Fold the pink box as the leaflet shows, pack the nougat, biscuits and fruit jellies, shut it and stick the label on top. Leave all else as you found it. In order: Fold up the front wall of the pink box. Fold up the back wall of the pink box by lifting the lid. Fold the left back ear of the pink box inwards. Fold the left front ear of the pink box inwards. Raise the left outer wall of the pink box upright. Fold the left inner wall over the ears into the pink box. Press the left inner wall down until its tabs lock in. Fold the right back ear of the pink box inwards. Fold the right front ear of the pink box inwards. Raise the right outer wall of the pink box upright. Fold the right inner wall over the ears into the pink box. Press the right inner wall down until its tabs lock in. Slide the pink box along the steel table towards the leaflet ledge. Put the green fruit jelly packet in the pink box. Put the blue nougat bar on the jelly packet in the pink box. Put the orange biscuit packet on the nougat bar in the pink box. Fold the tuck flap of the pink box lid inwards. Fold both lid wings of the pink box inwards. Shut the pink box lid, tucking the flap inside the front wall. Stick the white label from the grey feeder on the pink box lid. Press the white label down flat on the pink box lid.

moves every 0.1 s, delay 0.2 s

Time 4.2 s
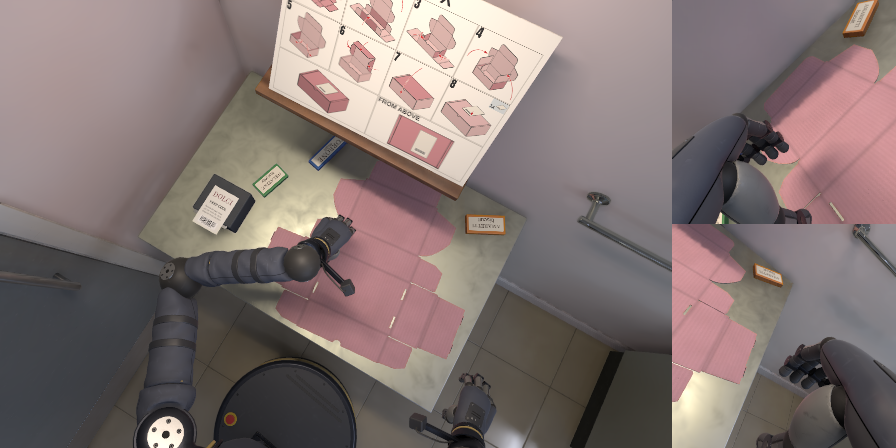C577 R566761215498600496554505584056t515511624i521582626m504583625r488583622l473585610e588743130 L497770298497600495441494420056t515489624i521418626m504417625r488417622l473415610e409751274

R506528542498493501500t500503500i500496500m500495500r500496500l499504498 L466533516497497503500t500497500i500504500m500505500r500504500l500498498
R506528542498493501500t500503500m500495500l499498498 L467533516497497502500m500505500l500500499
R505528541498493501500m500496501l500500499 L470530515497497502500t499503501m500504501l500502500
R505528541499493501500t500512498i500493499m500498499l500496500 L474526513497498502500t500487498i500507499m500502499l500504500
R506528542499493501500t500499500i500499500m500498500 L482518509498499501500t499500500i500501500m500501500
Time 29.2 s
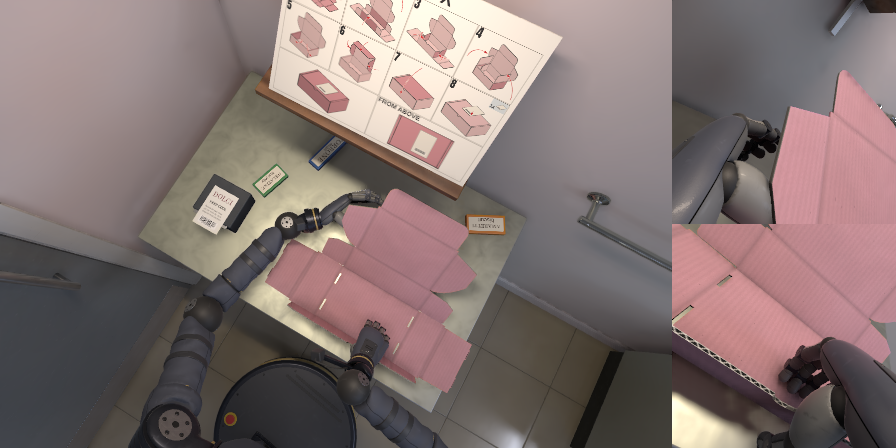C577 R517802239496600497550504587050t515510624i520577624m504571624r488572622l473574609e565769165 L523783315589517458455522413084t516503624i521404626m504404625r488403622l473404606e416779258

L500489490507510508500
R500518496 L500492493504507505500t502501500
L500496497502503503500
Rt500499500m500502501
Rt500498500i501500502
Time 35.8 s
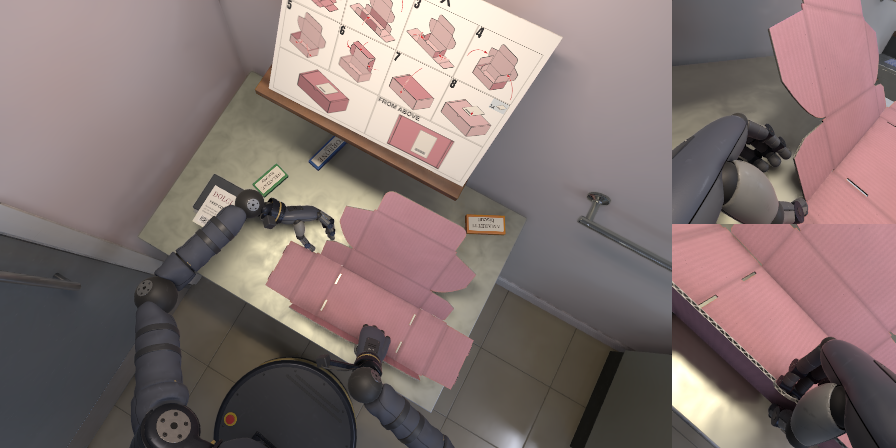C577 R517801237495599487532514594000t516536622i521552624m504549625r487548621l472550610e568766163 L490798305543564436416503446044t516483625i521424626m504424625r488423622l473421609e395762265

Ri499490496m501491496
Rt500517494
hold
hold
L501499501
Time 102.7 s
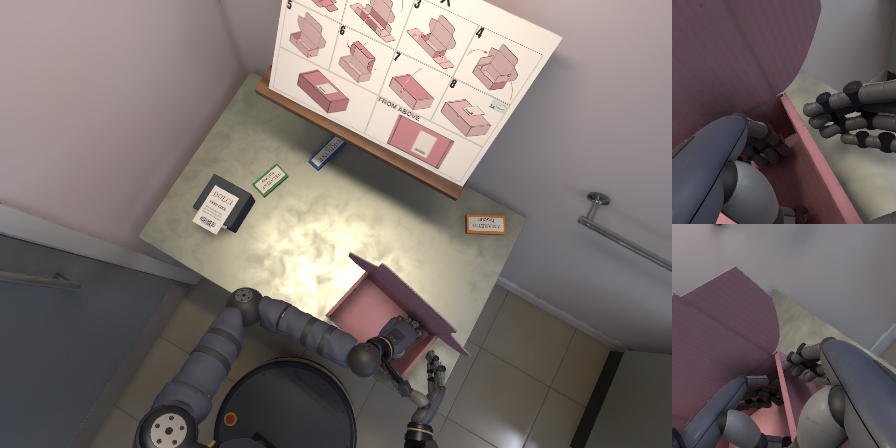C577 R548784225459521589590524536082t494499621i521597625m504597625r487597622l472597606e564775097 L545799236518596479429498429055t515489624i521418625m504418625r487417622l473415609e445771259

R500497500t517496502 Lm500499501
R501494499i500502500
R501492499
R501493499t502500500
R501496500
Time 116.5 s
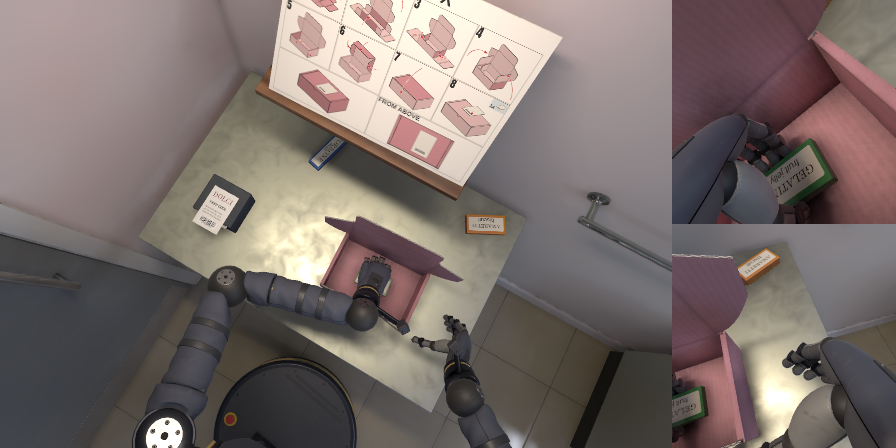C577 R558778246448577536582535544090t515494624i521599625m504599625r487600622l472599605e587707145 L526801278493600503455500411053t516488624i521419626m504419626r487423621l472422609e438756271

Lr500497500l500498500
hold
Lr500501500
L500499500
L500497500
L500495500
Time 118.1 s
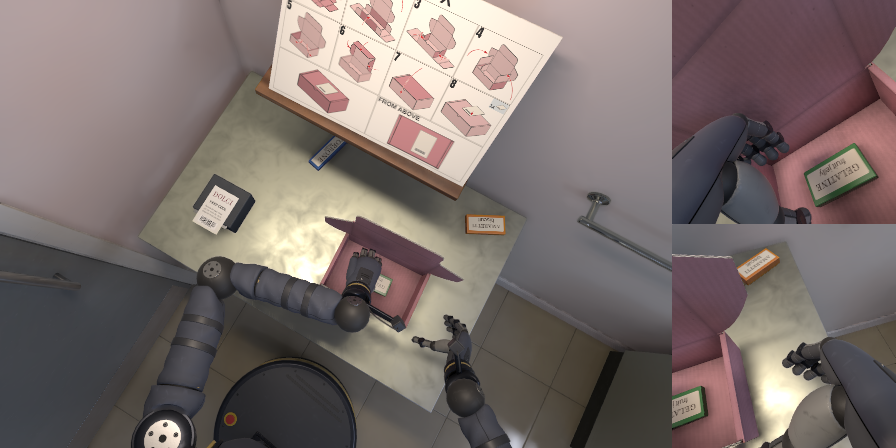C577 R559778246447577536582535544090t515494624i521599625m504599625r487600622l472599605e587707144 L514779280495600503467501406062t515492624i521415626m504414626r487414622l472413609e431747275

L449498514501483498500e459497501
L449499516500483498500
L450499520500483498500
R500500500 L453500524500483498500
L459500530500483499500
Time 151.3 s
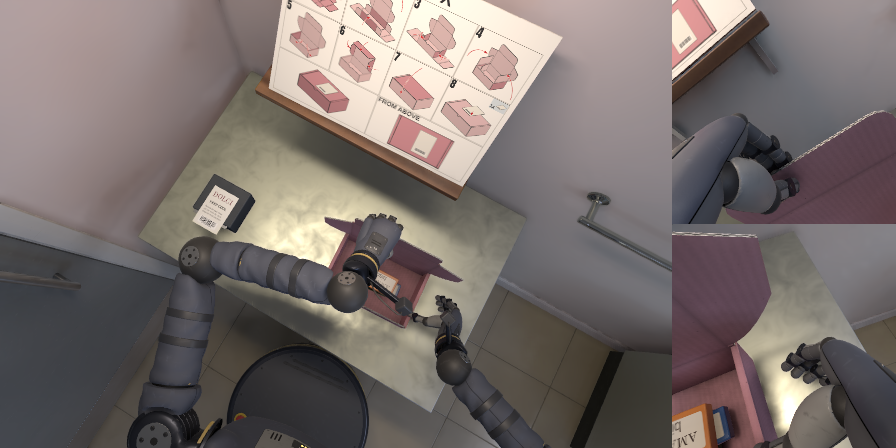C577 R557789260448576539584537540081t516498624i521594626m504594626r487595622l472595607e605724166 L529735296524592531458539418000t516461625i521447625m504448626r487448623l473444610e431723282

Rt488511500 L497509496517499491500t501482493i499506498l500503499
L497510496517499491500
Rt487511500 L497511495517499491500
L496513495517498491500
L496515495517498491500e499516498
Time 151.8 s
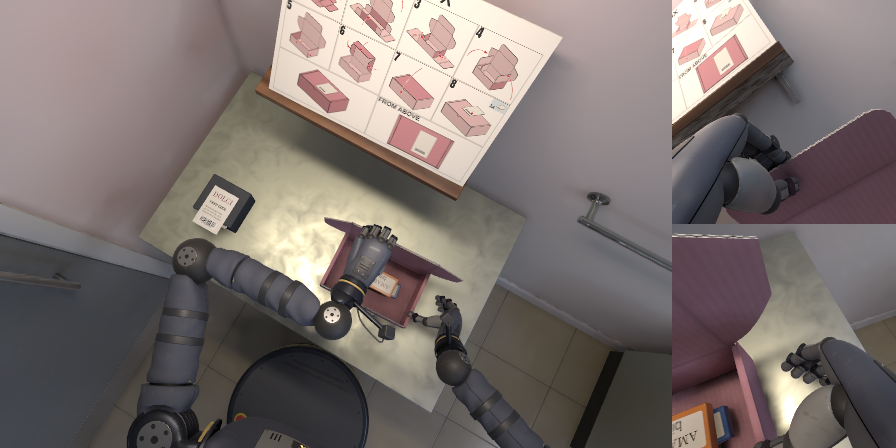C577 R557789259448576539584537540079t516500624i521594626m504594626r487595622l472595607e605724166 L527736293538572558466569436000t515460624i521446625m504448626r487447623l472442610e427730282

L496517495516499492500t501483494i499508497r502508496l501506498e498515498
L496520494515499492500e500519497
L495525493513499493500e501521496
Rt487510499 L496526494509499495500e502519496
L497522496504499497500m500508496r501507497l500501500
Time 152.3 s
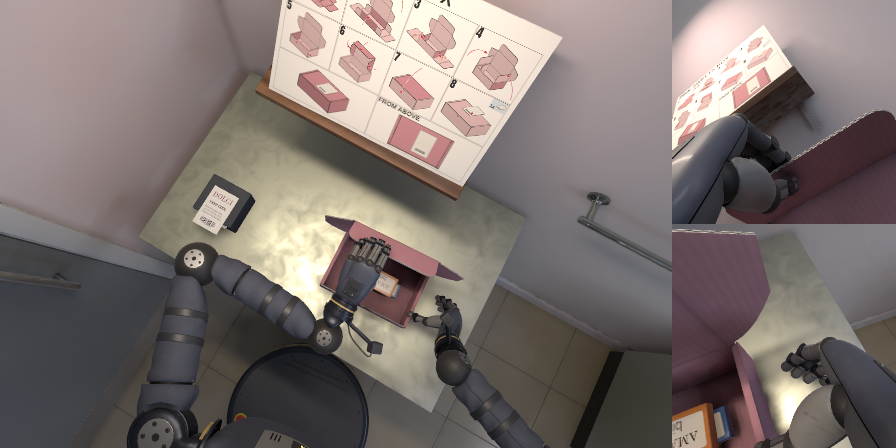C577 R557788259448576539584537540079t515500625i521594626m504594626r487595622l472595607e605724166 L525742288547545576479589460000t516460624i521447625m504447626r488447622l473446609e426738281

L499515499501499498500
L500509502
Li500505498m501507497r501505497
hold
hold
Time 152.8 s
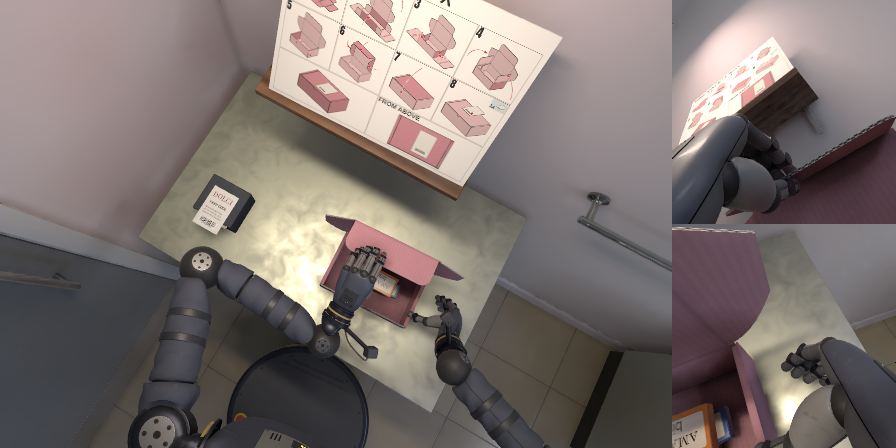C577 R557789260448576539584537540080t515499624i521594626m504594626r487595622l472595607e605724166 L524747286548540578482592465000t515461625i521448625m503447626r488448622l473447609e427742280

L499506500495500502500t500491497i500503499m500504498r500503499
L498508498491500504500t500501500i499500500m499500500r500500501
L498511498488500506500t500502500i500499500m500499500r500499500l500498500
L498513498486499507500t500502500i500498500m500499500r500498500l500497500e499499501
L498514499486499507500t500501500i500497500m500499499r500497499l500495500
L499514500488500506500t500503499i500493500m500494499r500492500l500491500
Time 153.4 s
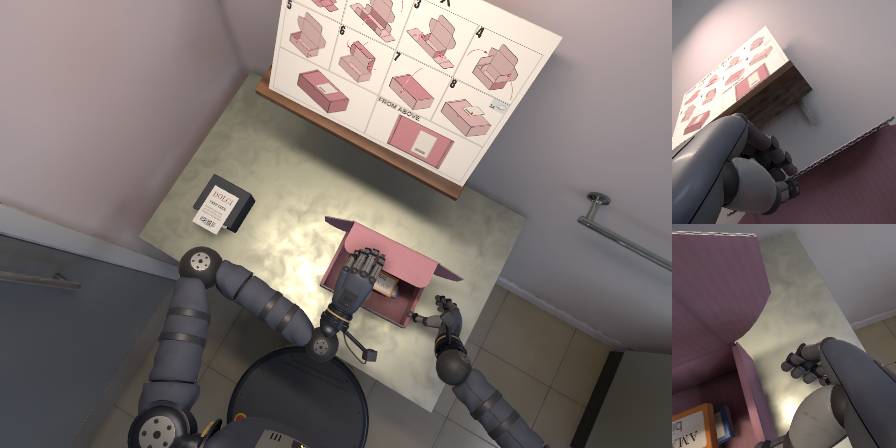C577 R557788259448576539584537540080t515499624i521594626m504594626r487595622l472595607e605724166 L523749284545551573477586454007t515466626i521445626m503442627r487445623l473446609e426742280

L500514502490500505500t500511498i500483499m501488498r501486499l499485500
R501508499 L500512503492500504500t501521497i500476499m501484497r501477498l498480501
L501511503492500504500t500527498i500473499m502480495r500477499l498475501
L502511502491500504500t500524500i500476500m502475495r500476500l500475498
L502509502492500504500i500486501m502475495r500484500
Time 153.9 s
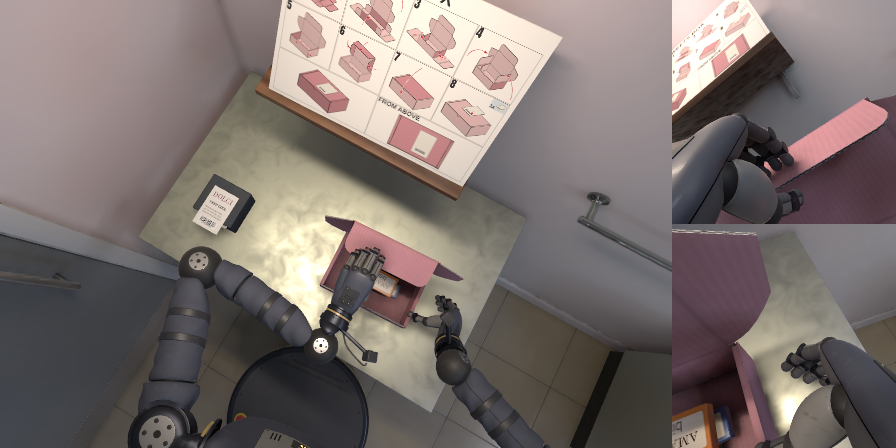C577 R557789260448576539584537540080t515499624i521594626m504594626r487595622l472595607e605724166 L522755283540567563469574440044t515482624i521424625m504422626r488425621l471426610e426743280

L502508502493500503500r500490500l502492497e500498501
L502508503493500503500m499500502r500496500
L502507503493500503500m498509504l500498499
R501505499 L500502500494500503500i500504500
R501501499 L498494496494500504500t500499500i500505500m499506502r500501500
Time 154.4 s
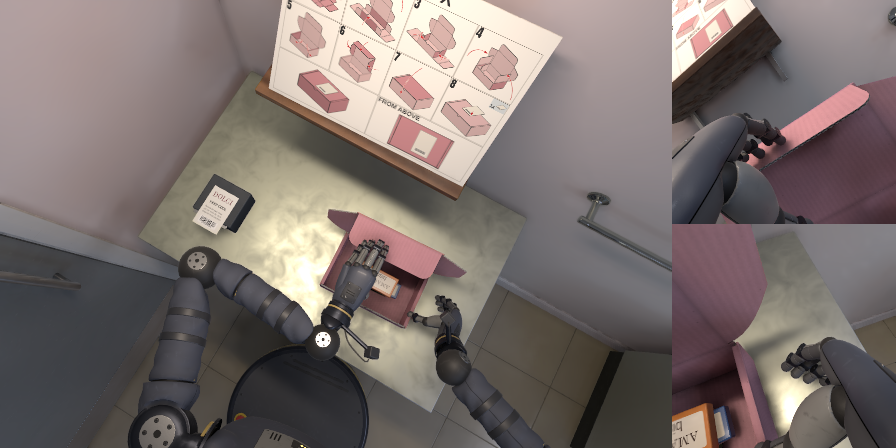C577 R557788260448576539584537540079t515499624i521594626m504594626r487595622l472595607e605724166 L522758283535576554466564432086t515501624i521402625m505398622r488403622l473405607e426743280

R502495499 L497483493492500504500m499506502r500502500
R505489500t489509500 L496474491490500505500m499505502e506481503
R515480501503499498500t493506500 L493469490490500505500m500504501e505479503
R524472504505499499500t500501500 L489469490492499503500i500499500m500503501e501483503
R529466507506499499500t509493501 L485475494492497499500m500501500e496489502
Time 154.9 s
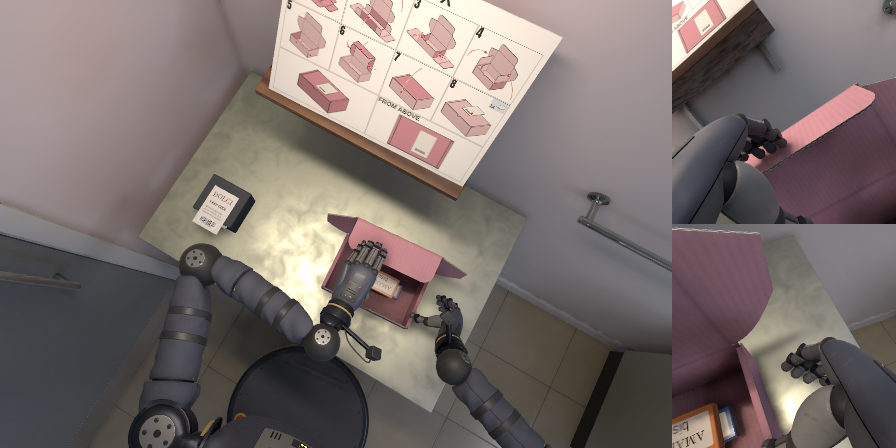C577 R559785260449577538584536540071t504508624i521594626m504594626r487595622l472595607e605722164 L520750280529585543461552424079t515500624i521407625m504406626r488405622l472404607e428736281

R529461510507498499500t510491500 L483481501490495495500m500499499
R523456513506498499500t508493500 L485487508488494492500m500498499
R516453515505499500500 L488490514487493491500
R511452517505500500500t502498500 L489491517486492491500
R507454519506499500500 L489492517485491491500
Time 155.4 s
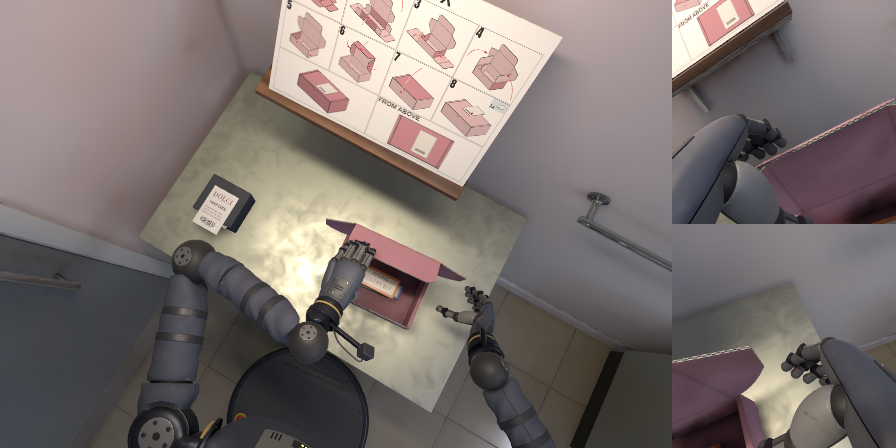C577 R573764265449573546584530546078t514500625i521594626m504594626r487595622l472595607e605717156 L513739279533590528471538412079t515500624i521406625m504406625r488405622l472404607e423734282

R494461523506499500500e497485518 L489493518485491491500
R481470527505499499500 L490494521486492491500
R471482527504499499500 L490495525486492491500
R469493523503500500500 L491496528486492491500e489504498
R478500514502500500500 L492497529486491491500e488503499
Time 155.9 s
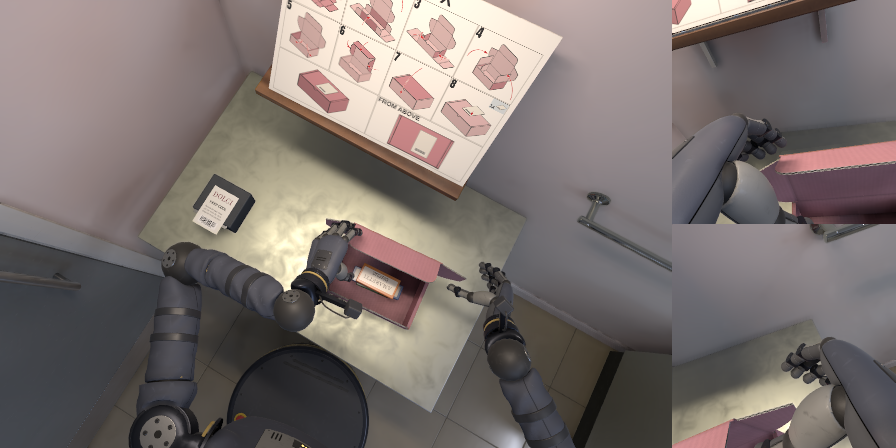C577 R570742277449569551583525550080t515499625i521594626m504594626r487595622l472595607e604710167 L508735289545589509490515402079t515500624i521406625m504406625r488405622l472404607e416739281

R490502505 L493496528486491491500e492504499
R497502500 L495499525486492491500
L497505524486492491500
R500500500 L500516520486491491500
L504524515487492491500
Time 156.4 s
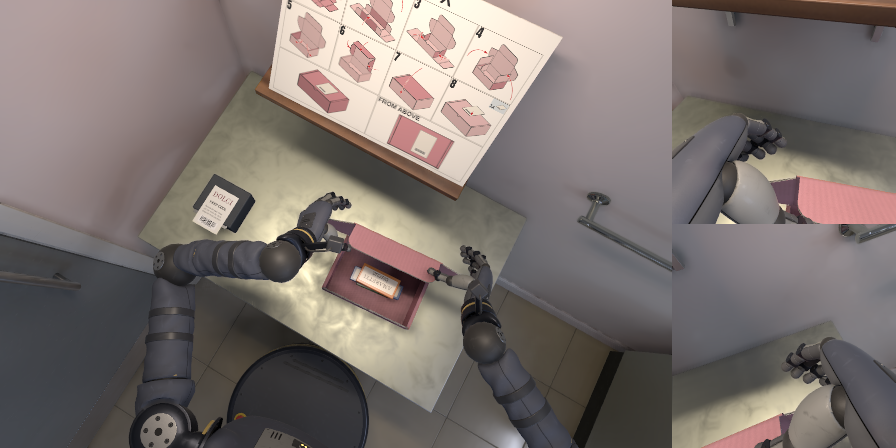C577 R562742283449568553583523550080t515499625i521594626m504594626r487595622l472595607e603710173 L505734304560580494506487401079t515500624i521406625m504406625r488405622l472404607e413742280

L506524509489494492500
L505518506492495495500
L503509503496497498500
L501503500499499499500
hold
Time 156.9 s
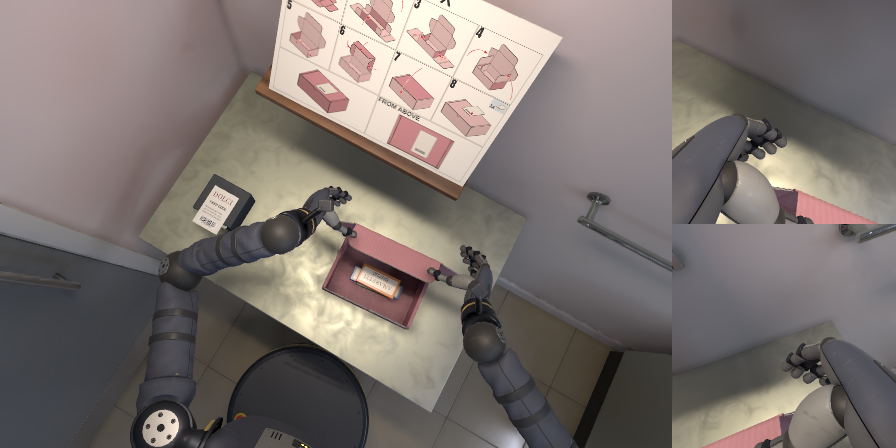C577 R562742283449568553583523550080t515499625i521594626m504594626r487595622l472595607e603710173 L507744310571569486515466407079t515500624i521406625m504406625r488405622l472404607e413750278

hold
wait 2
L500499499
L500499498
hold
hold
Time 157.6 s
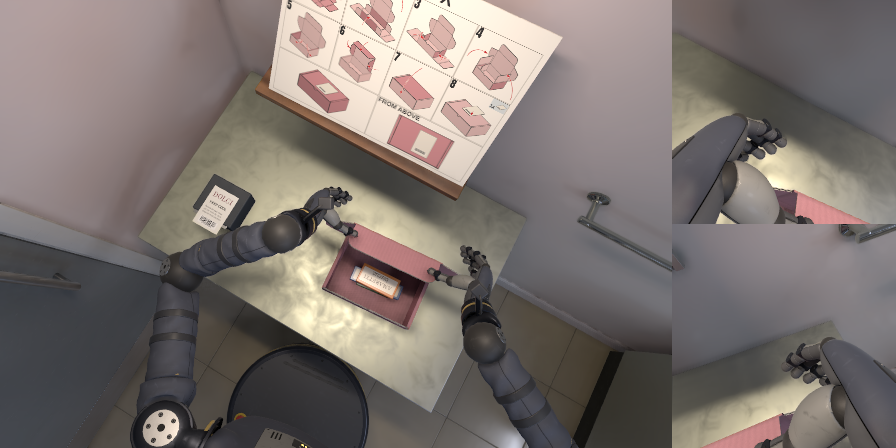C577 R562742283449568553583523550080t515499625i521594626m504594626r487595622l472595607e603710173 L507744310571569486515466407079t515500624i521406625m504406625r488405622l472404607e413750278

hold
R499501500503498499500 L499501499
R499501500506496497500 L499502498501500500500
R499501499509494495500 L500504497502500500500
R498501499512492494500 L500505496502500499500
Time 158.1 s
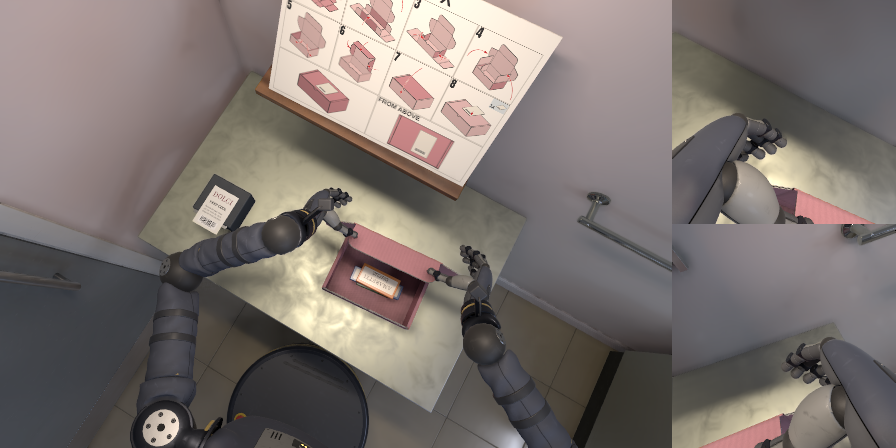C577 R562742283449566554582519554080t515499625i521594626m504594626r487595622l472595607e603711172 L507744309571569486515466407079t515500624i521406625m504406625r488405622l472404607e413750278

R497501499514490493500 L500506496
R497501499515490493500 L500506496502500499500
R498502499514490493500 L499506496
R499503499513491493500t499501500 L499506496502500500500
R499504499508495496500e501507494 L500506497
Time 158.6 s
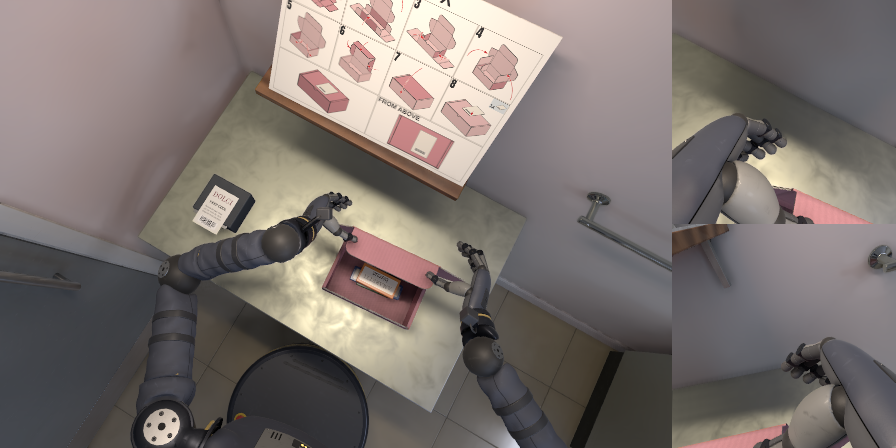C577 R560742283447559561572494569080t516499625i521594626m504594626r487595622l472595607e605717165 L507747307572568489514469406079t515501624i521406625m504406625r488405622l472404607e411753277

R500506499t497501499e501501496 L500507497t499500500
R501509499495503503500 L500507498499500500500
R502511498488507506500t496501499 L500508500498499500500
R502511498486509507500 L500507500498499501500t499500500
R503512498486509507500 L500507500498499501500
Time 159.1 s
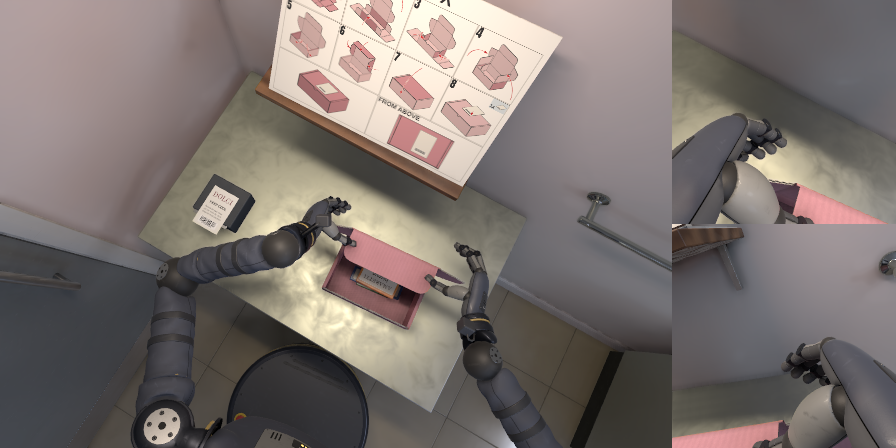C577 R560746282446559560572495569079t516500624i521594626m504594626r487595622l472595607e605718164 L507751306572568489515469406080t515501624i521406625m504406625r488405622l472404607e409755275

R503512498485509507500 L500507500498499501500
R503512498485509507500t496501501 L500507500498499501500
R502511498486509507500 L500507500496498501500
R501510498486508507500 L499507499494497502500t499498500
R501510498486507508500t496502500e496492513 L499507499492496503500
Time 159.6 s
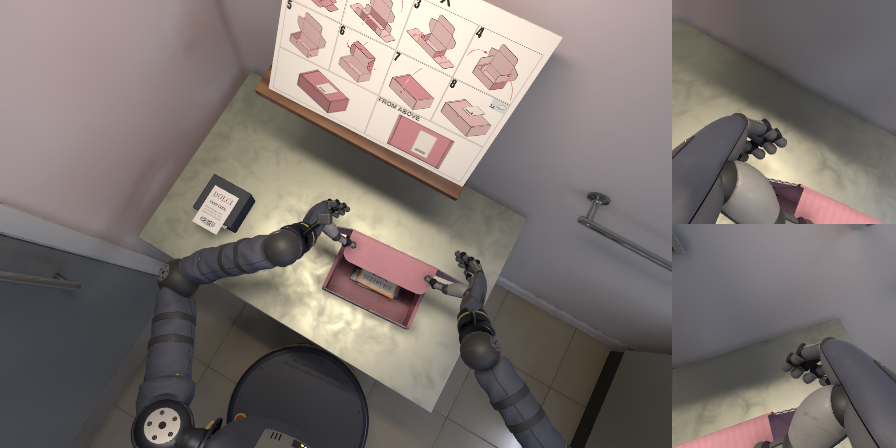C577 R562752280447566552582524553080t516498624i521594626m504594626r487595622l472595607e604715170 L506754305571569487518464408081t515502624i521406625m504406625r488405622l472404607e410756275

R501510498486508509500 L499507500490495503500t499497500
R501510498486508509500 L499508500489495502500t499497501
R500510498487508509500 L499507500489494502500
R499509497490509511500t497504500 L498507498489492500500t499496501l500502501
R499509496493510512500t498505501 L498507497489490497500t500495501
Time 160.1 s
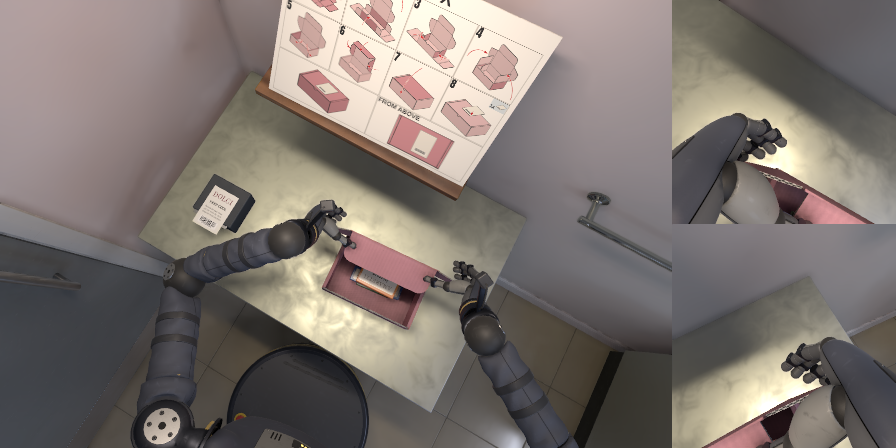C577 R562757278442569543581549531082t514497624i521594626m504594626r487595622l473596607e602712176 L505758304570569480528449419082t514503624i521406625m504406625r488405622l473404607e414756275

R499509495495512513500t499506501 L498508496488489495500l500502501e498508496
R498508495497512513500l498499500 L498508495487488494500t501494501l499500500
R497507496499512514500t501506501r500497500 L499507495488487493500
R496507496499512514500t502509501i500497500m500499499r500494500 L499506494489487492500t502494501
R496506496500513514500t503509501l498498501 L500506494489488491500t502493501
